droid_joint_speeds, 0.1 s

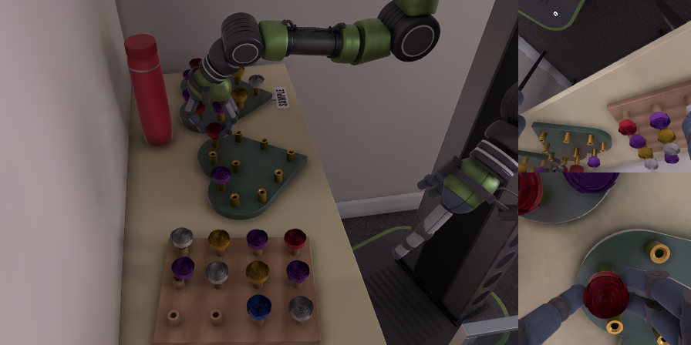R joints 16 -10 111 -14 -63 -158, 440 -346 67, 0 0 -100, -82 58 0, 27, tips 0 -23 145, 12 22 146, -12 22 146. L joints -28 -42 143 -25 -62 -109, 298 118 165, 21 -37 -91, 86 50 0, 126, tips 0 75 145, 12 -74 147, -12 -74 147. Torso joints 681. Base. Camera 746 409 744, -34 -61 -71, -87 49 0

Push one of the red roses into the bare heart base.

[0.00, 0.00, 0.00, 0.00, 0.00, 0.00, 0.91, 0.000, 0.000, 0.000, 0.000, 0.000, 0.000, 0.000, 0.000, 0.000, 0.00, 0.00, 0.00, 0.00, 0.00, 0.00, 0.00, 0.000, 0.000, 0.000, 0.000, 0.000, 0.000, 0.000, 0.000, 0.000, 0.000, 0.000, 0.000, 0.00]
